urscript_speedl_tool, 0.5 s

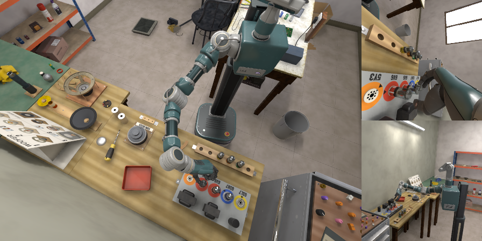R 118 741 78, 28 78 -57, 90 0 45, 38, tips 15 20 124, 24 73 126, 6 73 126, -10 40 62, -22 39 57. Base. Camera 891, 1 90 44, 100 -1 0

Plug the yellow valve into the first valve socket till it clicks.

speedl(in_tool([0.088, 0.180, -0.033, 0.07, -0.03, 0.09]), a=5)
rq_move(153)
set_thumb([0.000, 0.000, 0.000])
set_index([0.000, 0.000, 0.000])
set_middle([0.000, 0.000, 0.000])
set_ring([0.000, 0.000, 0.005])
set_little([0.000, 0.001, 0.002])
set_base([0.000, 0.000, 0.000])
